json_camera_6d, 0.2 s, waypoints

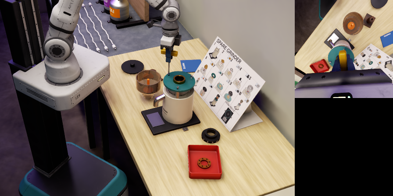R 93 -170 1812, 1 77 64, 33 -61 72, 16. Base. Camera 1343, 0 -76 -64
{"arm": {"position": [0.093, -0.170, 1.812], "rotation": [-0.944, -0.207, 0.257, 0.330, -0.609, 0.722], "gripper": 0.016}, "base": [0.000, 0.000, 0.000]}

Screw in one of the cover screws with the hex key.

{"arm": {"position": [0.093, -0.167, 1.816], "rotation": [-0.685, -0.468, 0.558, 0.728, -0.447, 0.519], "gripper": 0.000}, "base": [0.000, 0.000, 0.000]}
